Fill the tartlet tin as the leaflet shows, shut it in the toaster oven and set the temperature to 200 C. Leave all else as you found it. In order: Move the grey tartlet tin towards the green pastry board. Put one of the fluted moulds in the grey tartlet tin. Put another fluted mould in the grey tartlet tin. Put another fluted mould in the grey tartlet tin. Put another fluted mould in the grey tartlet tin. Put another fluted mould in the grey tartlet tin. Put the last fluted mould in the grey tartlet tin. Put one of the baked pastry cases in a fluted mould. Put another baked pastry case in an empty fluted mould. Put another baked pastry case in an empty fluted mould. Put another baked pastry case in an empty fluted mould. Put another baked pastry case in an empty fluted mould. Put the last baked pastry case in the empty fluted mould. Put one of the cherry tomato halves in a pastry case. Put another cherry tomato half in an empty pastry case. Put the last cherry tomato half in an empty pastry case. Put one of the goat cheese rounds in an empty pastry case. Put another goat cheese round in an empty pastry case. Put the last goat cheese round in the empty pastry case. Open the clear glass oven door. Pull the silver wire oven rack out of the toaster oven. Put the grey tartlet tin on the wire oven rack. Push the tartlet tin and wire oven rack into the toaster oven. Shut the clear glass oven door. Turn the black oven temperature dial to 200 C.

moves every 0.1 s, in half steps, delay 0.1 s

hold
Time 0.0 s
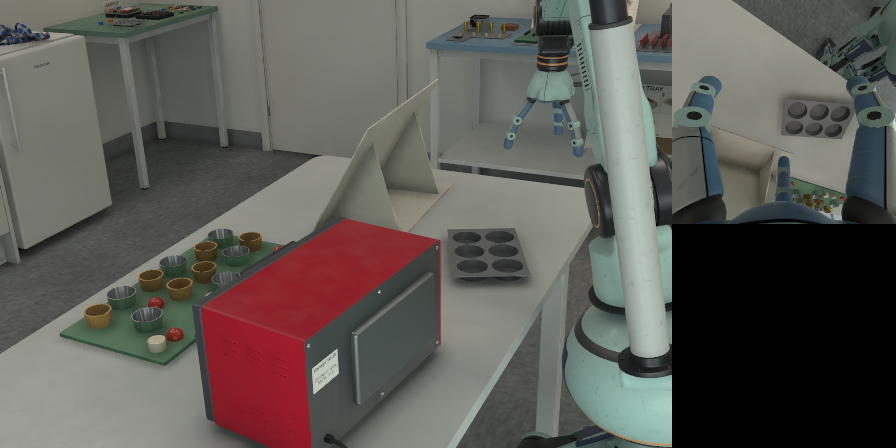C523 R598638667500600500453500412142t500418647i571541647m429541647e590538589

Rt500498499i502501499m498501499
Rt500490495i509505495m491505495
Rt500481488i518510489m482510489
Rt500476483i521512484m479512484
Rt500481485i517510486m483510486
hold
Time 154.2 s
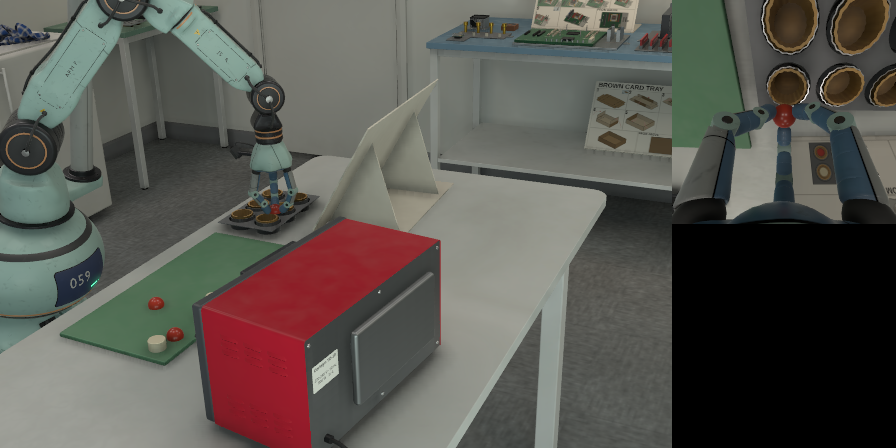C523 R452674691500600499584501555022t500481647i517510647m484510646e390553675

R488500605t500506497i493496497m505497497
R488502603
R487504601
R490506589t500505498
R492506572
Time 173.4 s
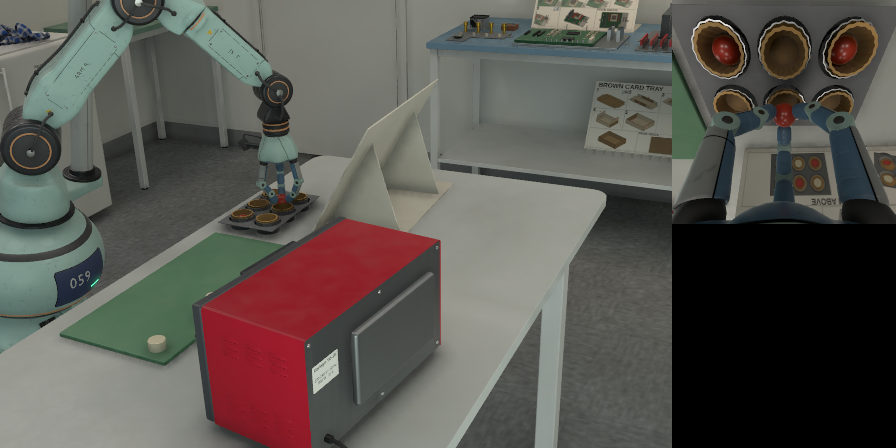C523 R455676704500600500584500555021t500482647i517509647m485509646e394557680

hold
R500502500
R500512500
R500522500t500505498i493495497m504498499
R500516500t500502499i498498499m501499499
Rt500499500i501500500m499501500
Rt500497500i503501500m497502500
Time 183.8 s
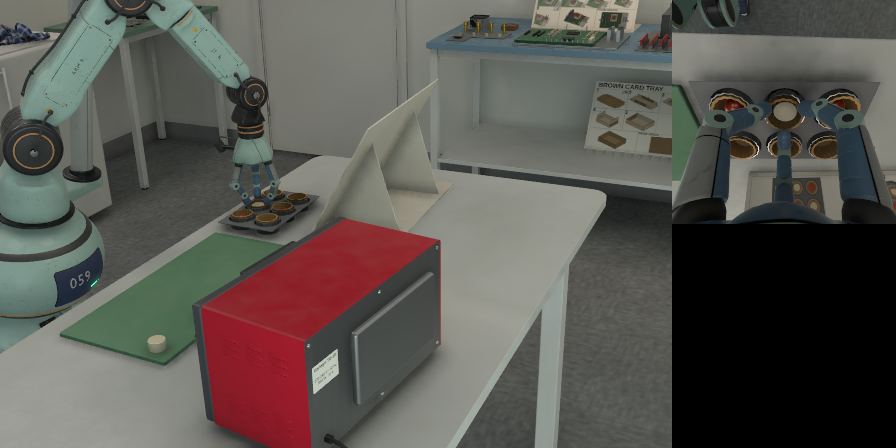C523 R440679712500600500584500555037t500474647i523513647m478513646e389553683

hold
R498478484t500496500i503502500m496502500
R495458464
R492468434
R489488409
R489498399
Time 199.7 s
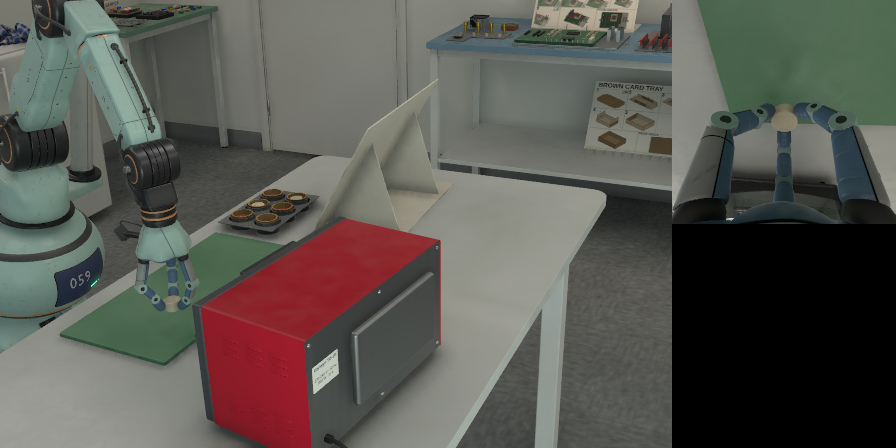C523 R417673584500600500584500555026t500480647i518511647m481511646e375552635

R529500598
R529500598
R529500598
R529500598
R529500598
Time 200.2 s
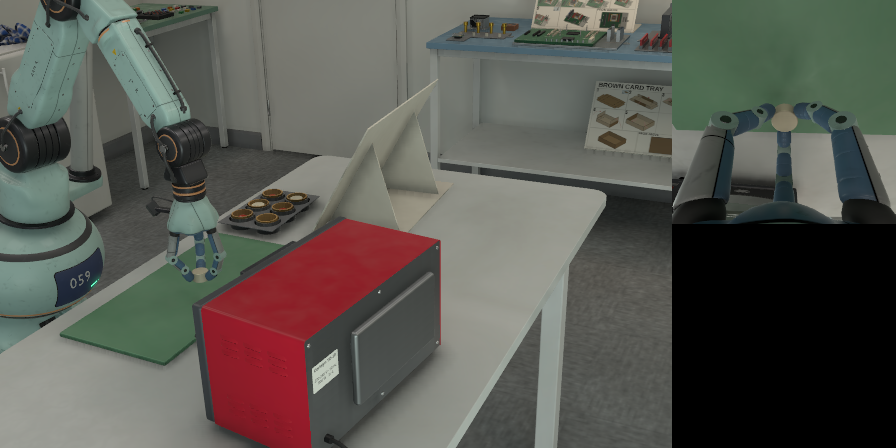C523 R425673611500600499584500555026t500480647i518511647m481511646e376547647

R529500598
R529500598
R530500601
R530500596
R530500596
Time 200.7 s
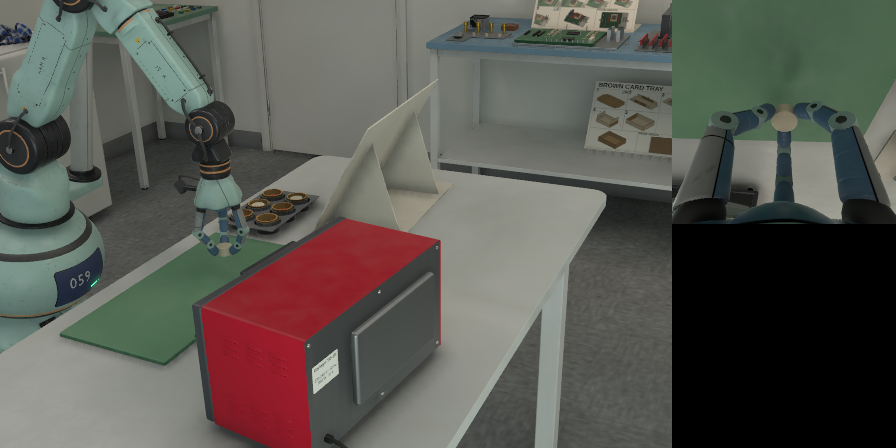C523 R433673638500600499584501555026t500480647i518511647m481511646e378546656

R529500598
R529500598
R530500601
R531500599
R529502598
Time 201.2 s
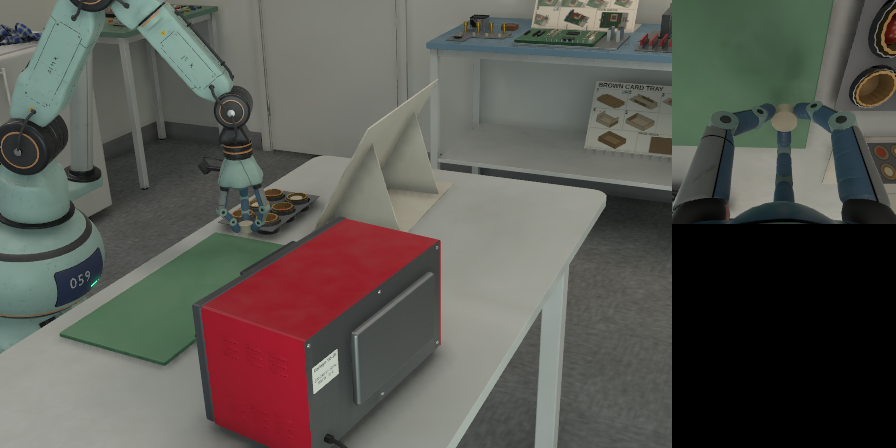C523 R441673665500600499584501555026t500480647i518511647m481511646e382547665

R528504596
R526506584
R520508567
R511504541
R505502519
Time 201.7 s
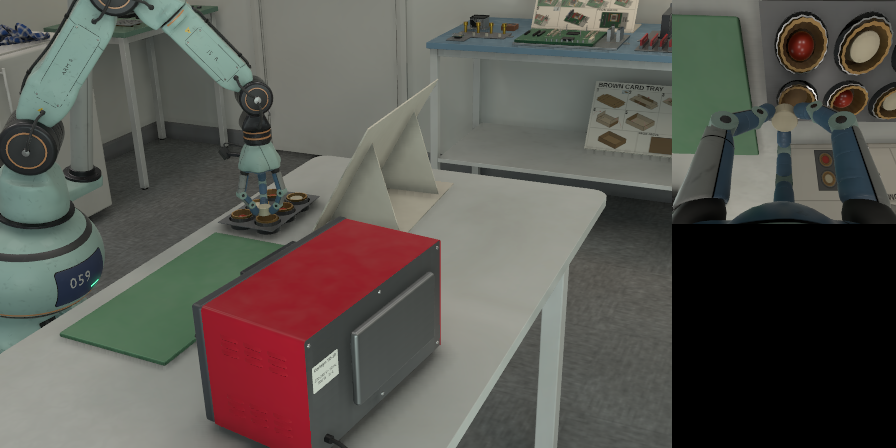C523 R447675687500600499583501555026t500480647i518511647m481511646e388551673

R502500505
R501500503
hold
hold
hold
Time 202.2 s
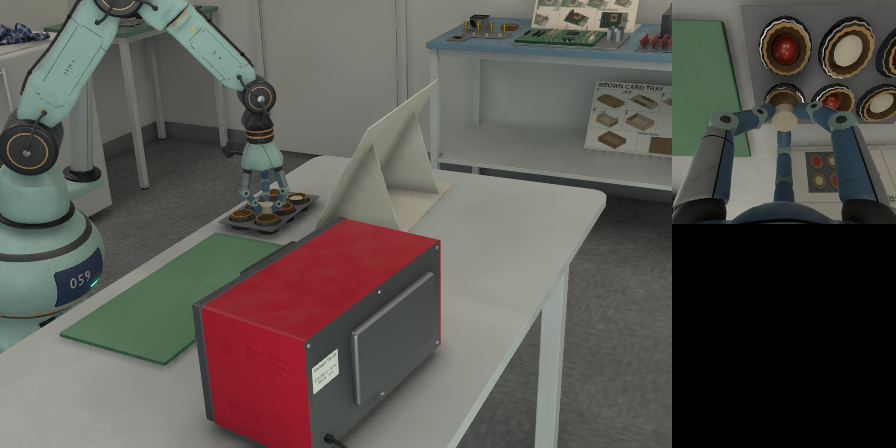C523 R448675689500600500584500555026t500480647i518511647m481511646e388551673

R500510500
R500520500
R500522500
R500516500t500505498i494496498m505497498
R500508500t500502499i498499499m502499499
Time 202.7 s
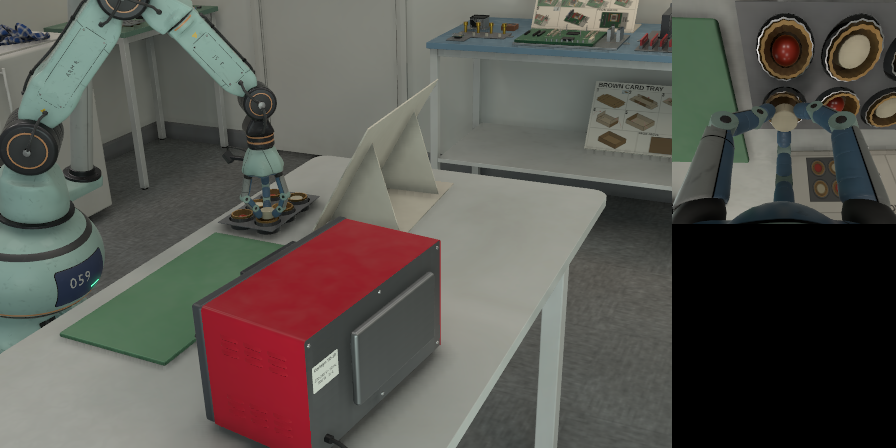C523 R448679689500600500584500555026t500480647i519511647m481511646e390553673

Rt500499500i501501500m499501500
Rt500497500i503502500m497502500
Rt500495500i504502500m496502500
Rt500494500i504502500m496502500
Rt500496500m498501500
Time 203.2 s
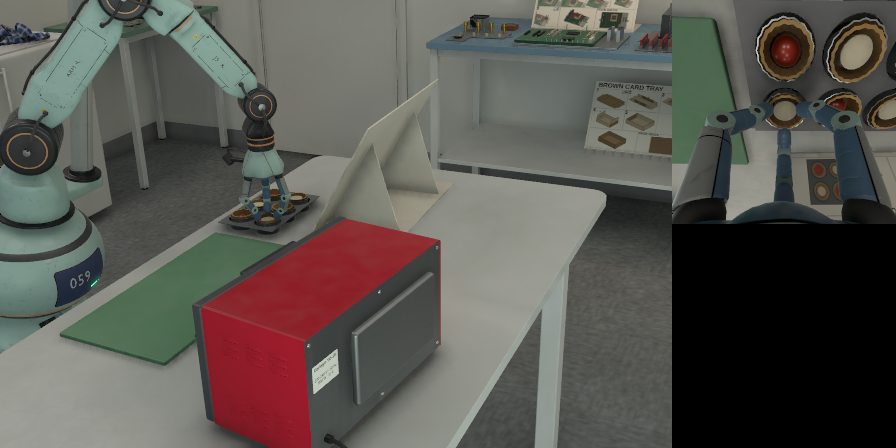C523 R448679689500600500584500555037t500474647i523513647m477513647e390553673

Ri501501500
hold
hold
R500468496
R498438484t500495500i505503500m495503500
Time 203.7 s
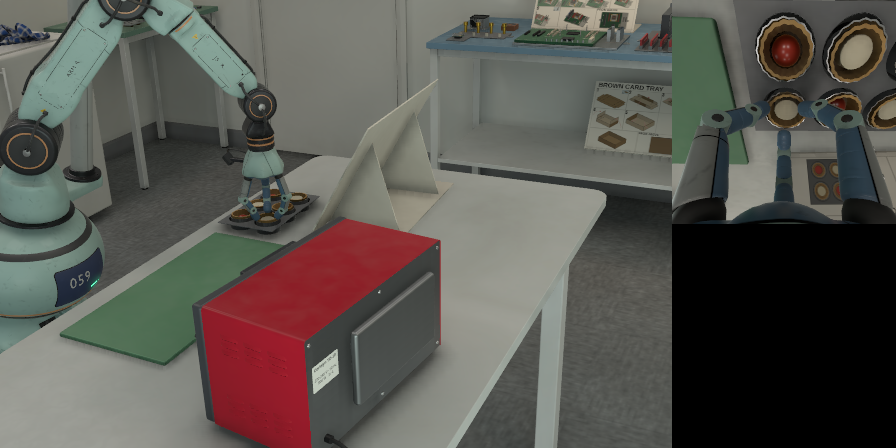C523 R448677689500600500584500555038t500473647i523514647m477514647e389552673

R493430458500502500500t500483500i515508500m485508500
R491436432t500472500i525514500m475514500
R488446413499504502500t500465500i531518500m469518500
R487456404499504502500t500463499i534520499m466520499
R487460400500504500500t500475500i526515499m474515499
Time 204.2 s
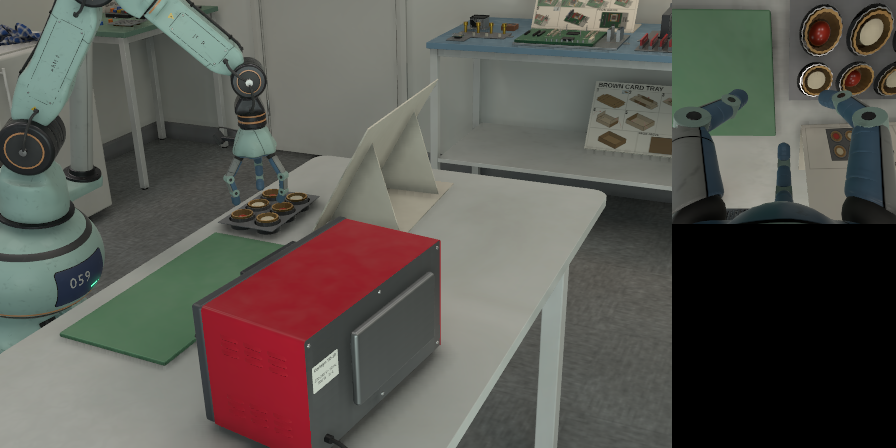C523 R445660670500600500585500553114t500434648i556532648m444532648e377544665

R487462400500506500500t500485499
R486460397t500494499
R487460400497504501500t500496499
R486462402497506501500
R487460400t500499500
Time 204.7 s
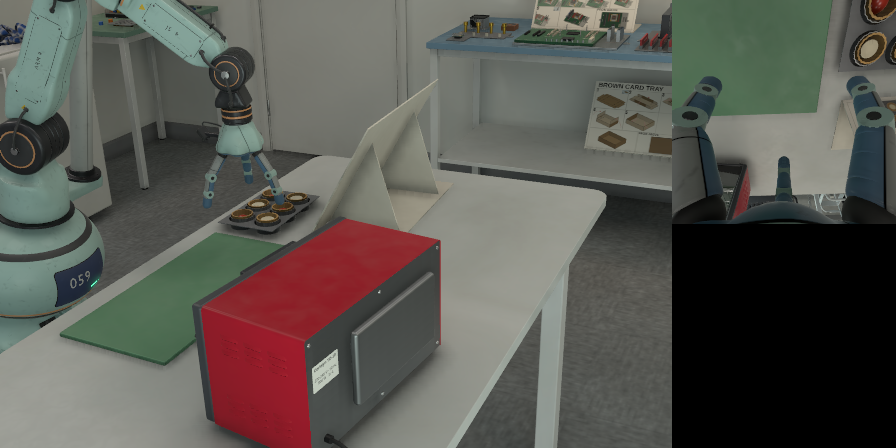C523 R441648639500600501587500548142t500417646i571541647m429541646e369541659

R486460397497504501500
R487462400497506501500
R490464397
R495468396499504502500
R500474394
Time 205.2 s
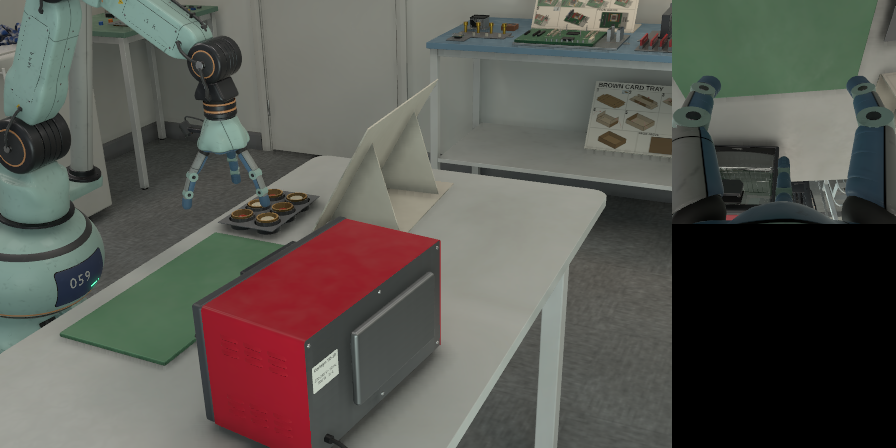C523 R438639614500600501589500545142t500418646i571541647m429541646e369542653

R504478394498504499500
R511484394
R516490392
R522496392
R524498398
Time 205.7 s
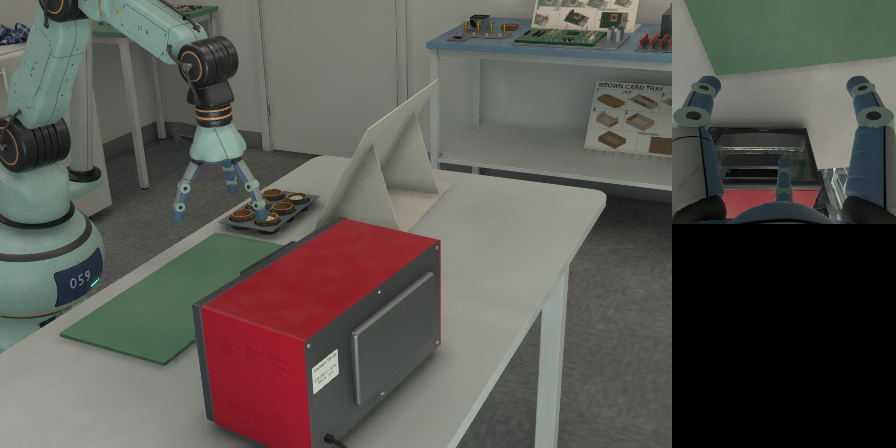C523 R442635585500600501590500544142t500418646i571541647m429541646e377551639

R523500412
R519502428
R513502453
R506500479
R503500493
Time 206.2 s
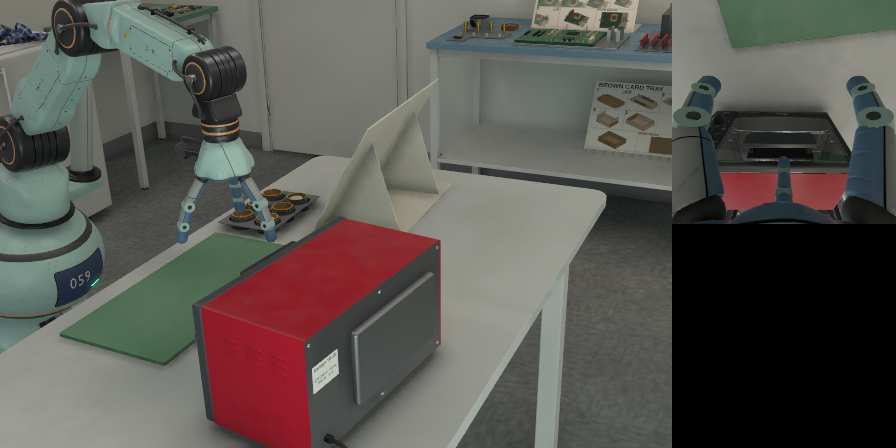C523 R446635568500600500590500544142t500418646i571541647m429541646e384562628

hold
hold
hold
hold
R507514492
R515528484
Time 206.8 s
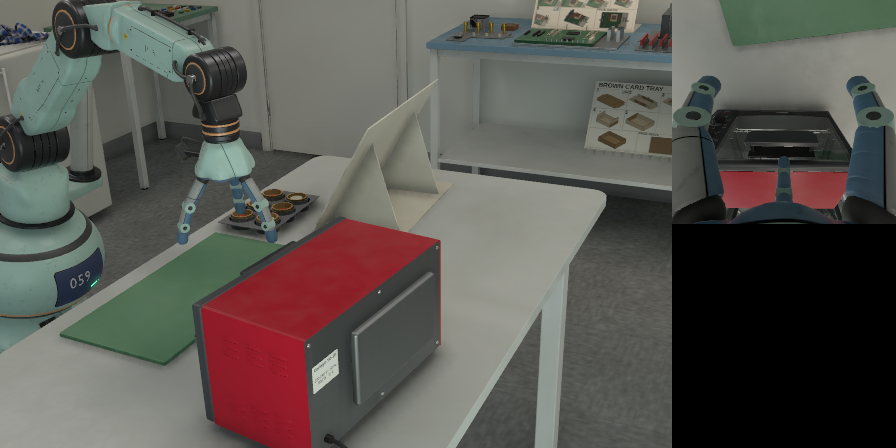C523 R447637567500600500590500544142t500418646i571541647m429541646e385563627

R512536487
R504534495500502500500
R501528498
R500522500
R494514504
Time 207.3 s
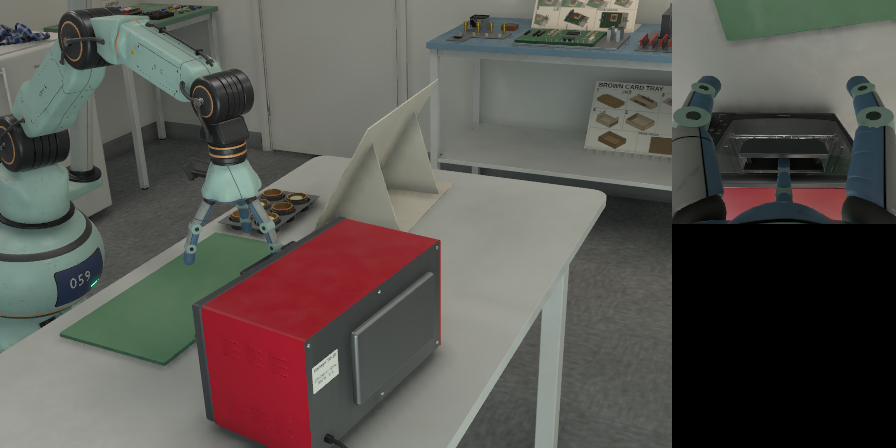C523 R448645565500600500590500543142t500418646i571541647m429541646e387567625

R487508510
R480504513
R476506516t500497498i503502498m500500499
R470510520
R465514522t500494497i505503497m498501499
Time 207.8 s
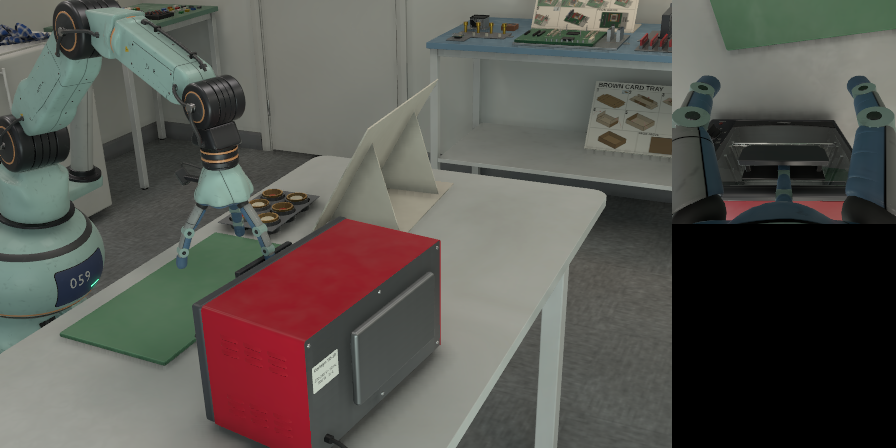C523 R442647570500600500590500543142t500415645i573542645m424544643e383561628

R462518525t500493496i507504495m496502497
R458522528t500496498i504502497m499501499
R458530530498500499500t500489493i509505492m493504493
R458536530497500497500t500497498i503501498m499501498
R459538527496500494500t500487490i512507491m489506490
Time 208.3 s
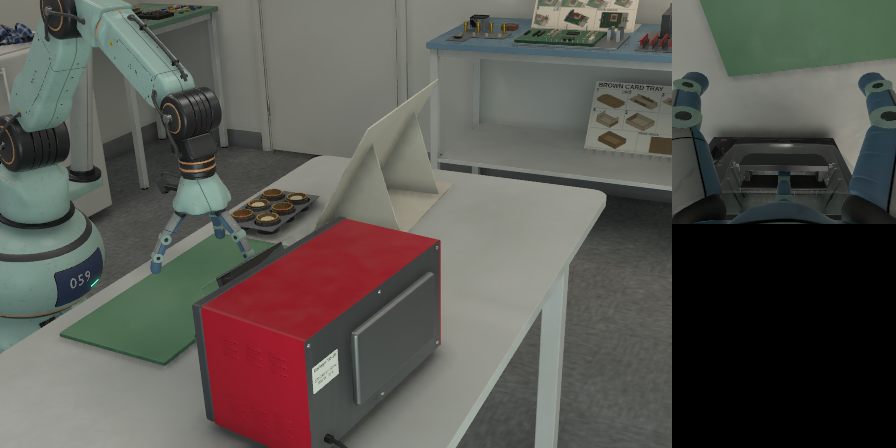C523 R432654577502600499590499543142t500405639i581547639m415549636e377553634

R459542527496500494500t500497497i504502497m497502496
R463544526496500494500t500487489i513508490m487507489
R467544523498500495500m487507489
R471544518496500494500
R476546516494500493500m495503495
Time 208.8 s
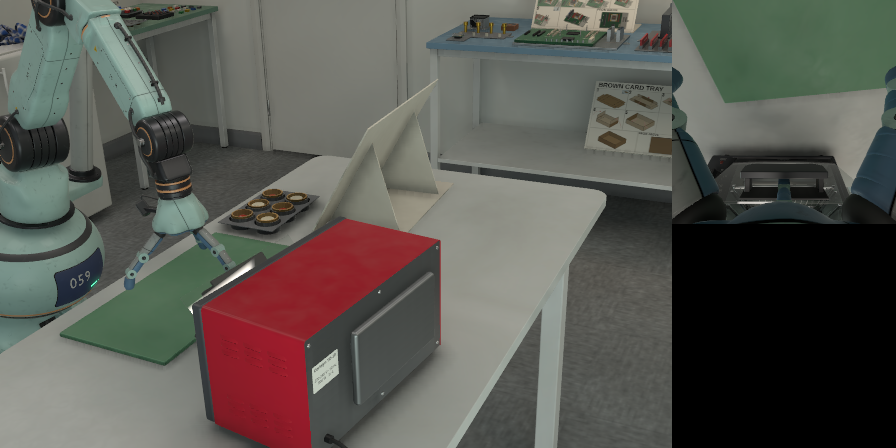C523 R422666583508600495590495543142t500392628i595555629m404556628e373549637

R476546516494500493500m500500499
R476546516496500494500m501499501
R480540513
R482536512
R485532511503500503500
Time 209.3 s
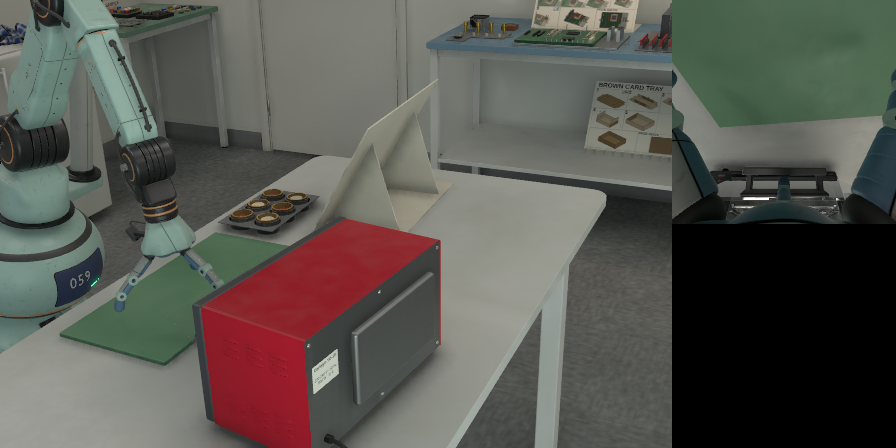C523 R417678587512599492590493544142t500391627i595555629m405555629e373550636

R488528508504500506500m499501499
R491524507505500509500
R491520505505500509500
R495516502505500509500
R497514503504500506500m498501498
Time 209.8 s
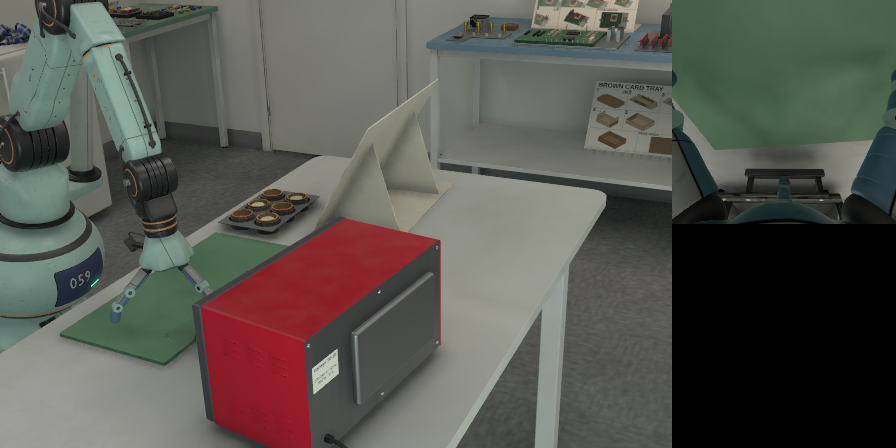C523 R414684589504600497590497543142t500391627i595555629m406555630e377554633

R497510503503500503500
R493506506503500503500
R487502510
R482500512501500503500m497502497
R477496514500500500500m499501499
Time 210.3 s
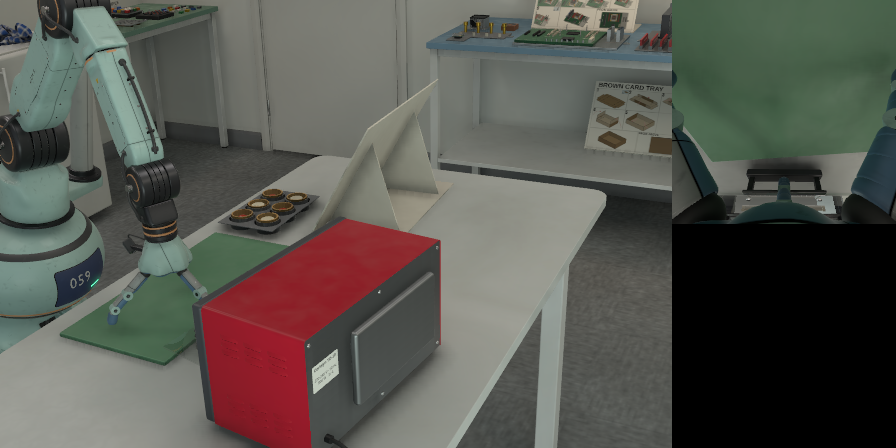C523 R411686591501600499590499543142t500391627i595555629m404556628e377554632

R477492514m500500501
R485494511m501499501
Rm501499501
Rm502499501
hold
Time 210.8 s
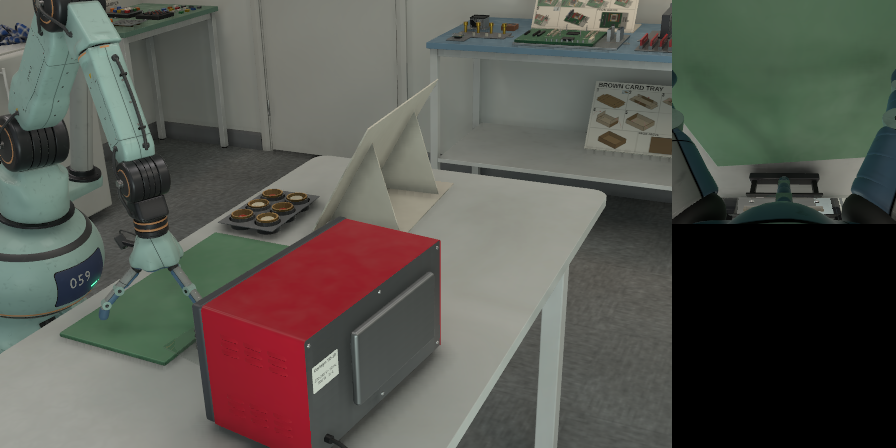C523 R408685593502600499590499543142t500391627i595555629m407554632e375552634

R500494500t500506505i494496504m504498501
R502466496t500512510i488493509m509495505
R505438493501500503500m508495504
R515418484t500506505i496498502m506496503
R529418475t500504503i497498502
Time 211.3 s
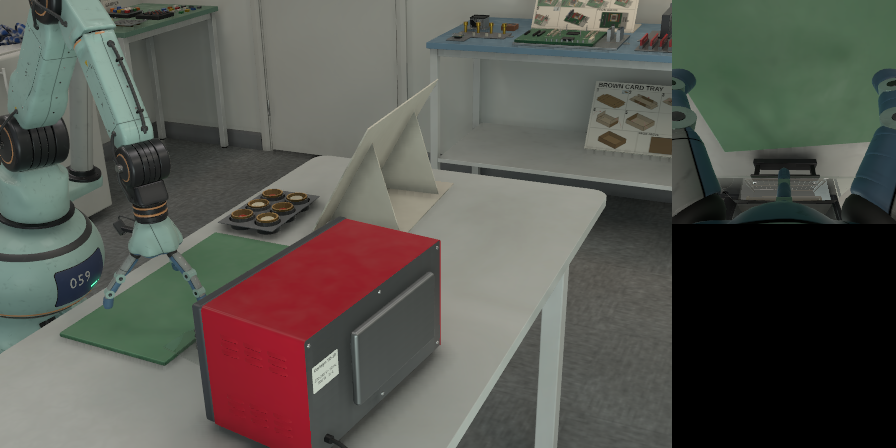C523 R409673591501600499590499543142t500402637i585549637m416548637e371548639

R553444459500500500500t500502501i495497503m505497503
R574474446499500497500t500504502i491495506m508496505
R584494437499500497500t500502501i498499501m501499501
R584502437497500497500t500505502i496498502m504498502
R583504439496500494500t500499500i504502498m496502498
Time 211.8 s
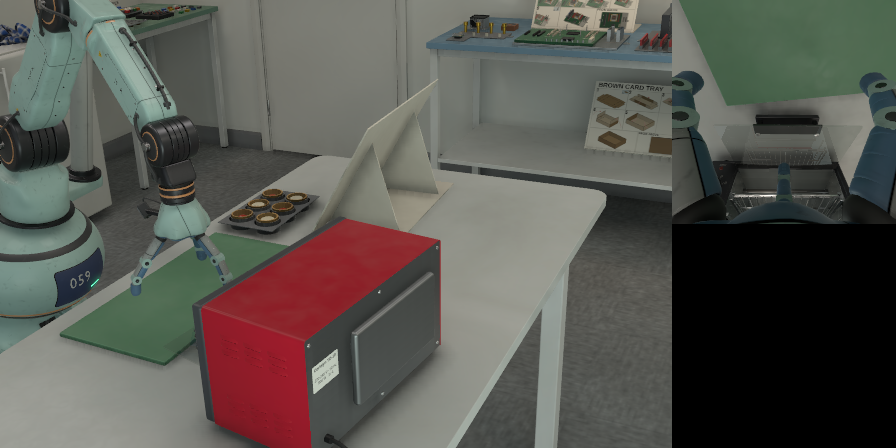C523 R431665575503600498590499543142t500407639i579546640m422545641e378555632

R585504440m496502498
R582504442498500495500
R576506447
R567504452497500497500
R555504460
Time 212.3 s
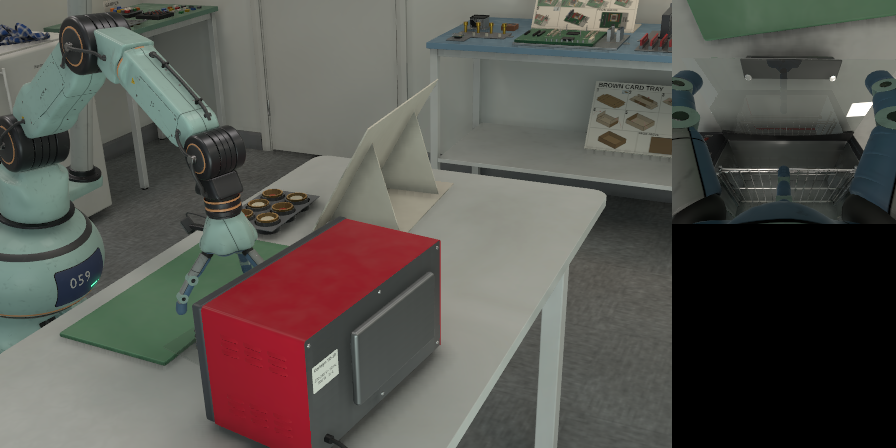C523 R450666562505600497590497543142t500405638i583548638m418547639e389572621

R536502476
R518502488
R506500496
R503500499
hold
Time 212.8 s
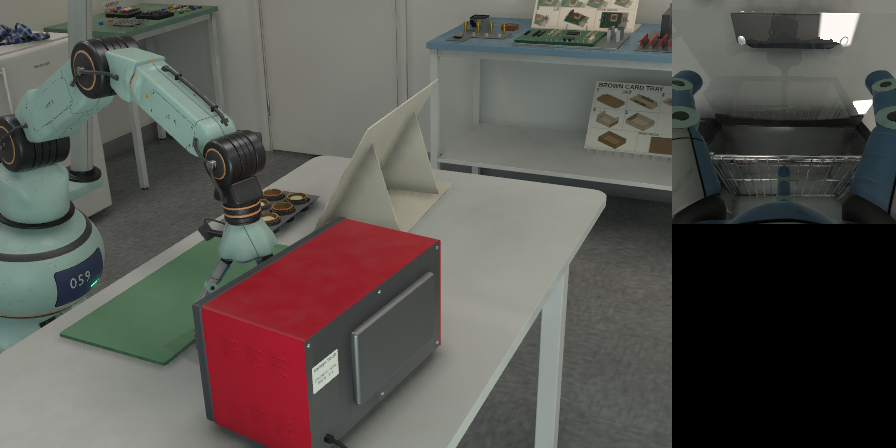C523 R455666558505600496590497543142t500405638i583548638m418547639e392578619

hold
hold
R495514502501500503500
R489528506503500503500
R479522515503500503500
R468506521503500503500
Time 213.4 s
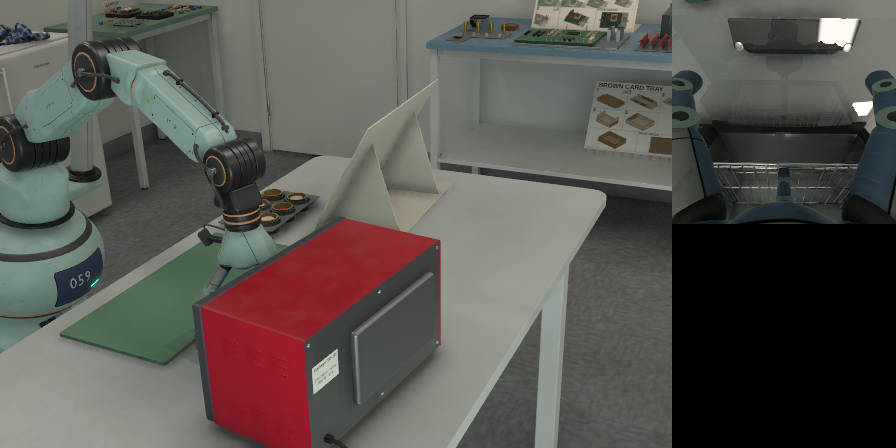C523 R452670560504600498590498543142t500405638i583548638m417548638e392578619

R458496528m501500500
R450498534503500503500
R446500536502500505500
R446500536
R454498533503500503500
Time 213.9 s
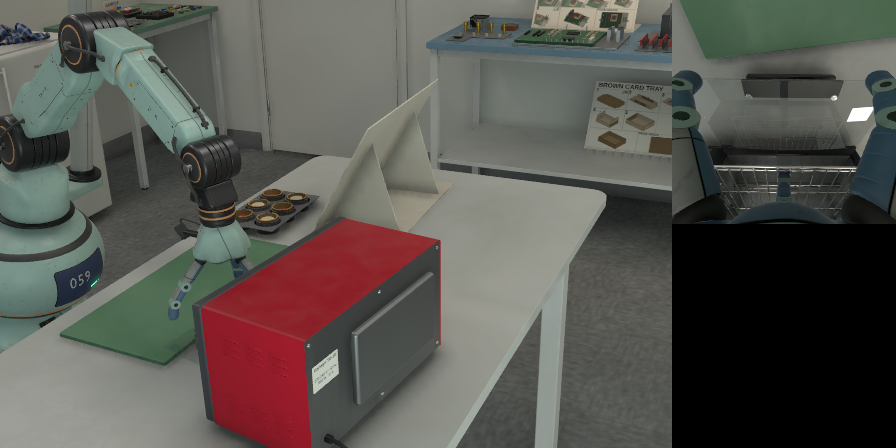C523 R438670570501600499590499543142t500404638i583548638m417548638e385566625

R463498526
R480500513
hold
hold
hold
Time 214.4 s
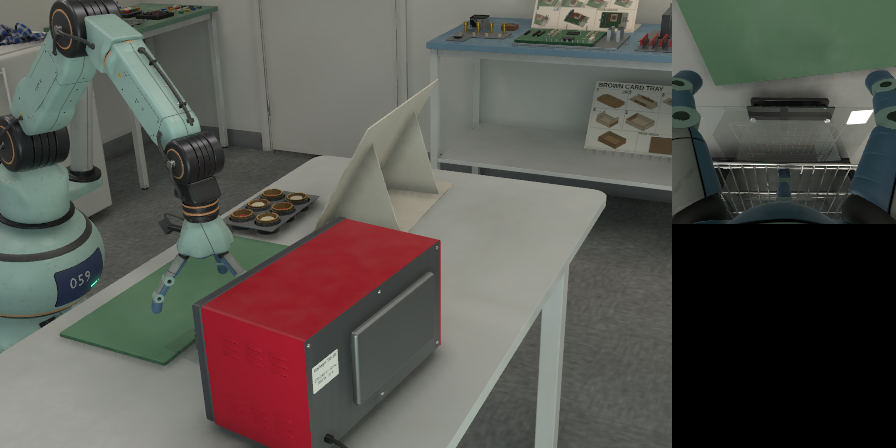C523 R434670572500600500590500543142t500404638i583548638m417548638e383562627

R504472502t500495495i505503495m495502496
R505450509499498502500m494503495
R505464545497492503500i504503496m495503496
R508490585496488505500t500498499m498501499
R508504607495484507500
